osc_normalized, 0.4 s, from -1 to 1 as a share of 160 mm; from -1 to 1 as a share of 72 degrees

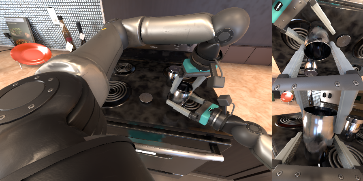R 378 223 1001, -4 98 -18, 100 4 -1, 80. L 380 213 1053, 13 22 -97, -86 51 0, 63. Camera 58 68 1325, 43 60 -67, 82 -58 0

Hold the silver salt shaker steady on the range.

[0.002, -0.001, 0.002, 0.003, -0.002, 0.000, -0.35, 0.000, 0.000, 0.000, 0.000, 0.000, 0.000, -0.35]
